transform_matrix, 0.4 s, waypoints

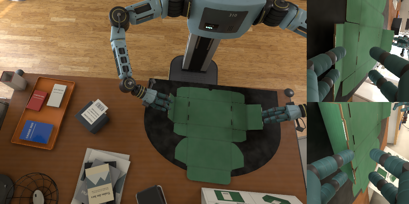R 523 -210 82, 18 87 -46, 9 45 89, 19, tips 19 -12 128, 19 23 131, -19 23 131, -19 -23 131. L 519 272 78, 18 -86 -47, 9 -46 88, 30, tips 19 23 131, 19 -23 131, -19 -35 133, -19 23 131. Base. Camera 835 -219 980, -34 -6 -94, -13 99 -2
right matrix: -0.980 0.090 0.177 0.523 0.198 0.453 0.869 -0.210 -0.002 0.887 -0.462 0.082; gripper: 0.019; thumb: 0.019 -0.012 0.128; index: 0.019 0.023 0.131; middle: -0.019 0.023 0.131; ring: -0.019 -0.023 0.131
left matrix: 0.979 0.088 0.183 0.519 0.203 -0.462 -0.863 0.272 0.009 0.882 -0.470 0.078; gripper: 0.030; thumb: 0.019 0.023 0.131; index: 0.019 -0.023 0.131; middle: -0.019 -0.035 0.133; ring: -0.019 0.023 0.131
base: 0.000 0.000 0.000

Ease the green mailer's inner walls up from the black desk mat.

right matrix: -0.984 0.089 0.153 0.471 0.177 0.505 0.845 -0.213 -0.002 0.858 -0.513 0.097; gripper: 0.030; thumb: 0.019 -0.023 0.131; index: 0.019 0.024 0.131; middle: -0.019 0.024 0.131
left matrix: 0.982 0.100 0.160 0.467 0.189 -0.505 -0.842 0.270 -0.004 0.857 -0.515 0.095; gripper: 0.031; index: 0.019 -0.023 0.132; middle: -0.019 -0.019 0.130
